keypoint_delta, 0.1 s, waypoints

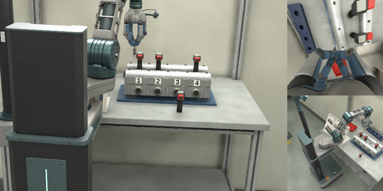R -26 433 1966, 0 100 -1, -87 0 -50, 3, tips 0 -11 157, 11 0 156, 0 11 157, -12 0 157. Base. Camera 660, 1 33 94, 100 -4 0

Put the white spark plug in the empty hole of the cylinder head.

R530499492496500499505500502t500528480i460500465m500457462r541500463
